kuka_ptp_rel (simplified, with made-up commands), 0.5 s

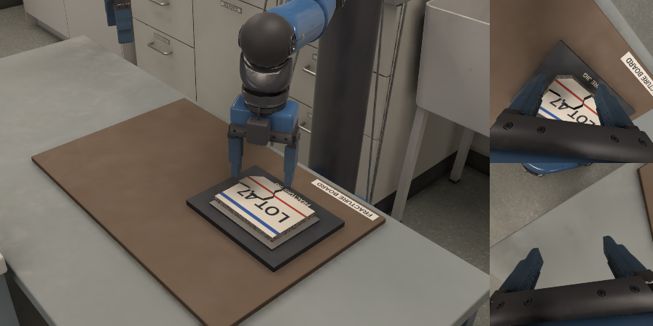R joints -31 16 96 0 -112 31, 461 12 121, 0 0 -100, 0 100 0, 94. L joints 48 8 94 0 -103 3, 353 517 53, 0 0 -100, -78 63 0, 76. Torso joints 794. Base. Camera 682 1209 595, -33 -76 -57, -92 39 1

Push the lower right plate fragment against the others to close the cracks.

R: PTP_REL {A1 0.01, A2 0.05, A3 -0.09, A4 0.00, A5 0.03, A6 -0.01}
L: PTP_REL {A1 3.82, A2 -5.70, A3 6.87, A4 -0.15, A5 -0.85, A6 9.14}
